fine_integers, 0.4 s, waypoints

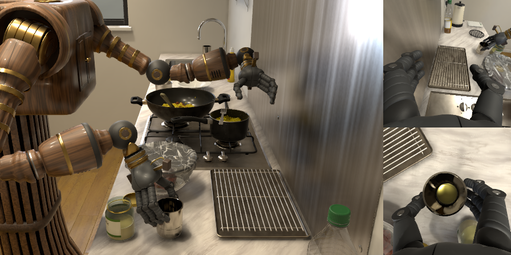R 439 -407 63, 49 -24 -84, -44 -90 0, 72, tips 0 -49 145, 23 40 146, 0 40 146, -23 40 146. L 725 -21 268, 5 -93 -38, -100 -5 0, 96, tips 0 57 145, 23 -56 147, 0 -56 147, -23 -56 147. Camera 496 -1295 647, 1 93 -36, 100 -1 1
43898,-40741,6309,28201,-6566,8368,7172,0,-4894,14544,2303,4014,14643,0,4048,14644,-2303,4014,14643,72546,-2113,26795,15325,-14555,10323,9578,0,5721,14504,2303,-5626,14672,0,-5626,14672,-2303,-5626,14672

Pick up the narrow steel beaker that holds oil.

43858,-40768,6428,28211,-6478,8357,4972,0,-767,13519,2303,1521,14238,0,1297,14165,-2303,1597,14223,72561,-2116,26790,15302,-14415,10265,9562,0,5758,14497,2303,-5577,14621,0,-5577,14621,-2303,-5578,14621
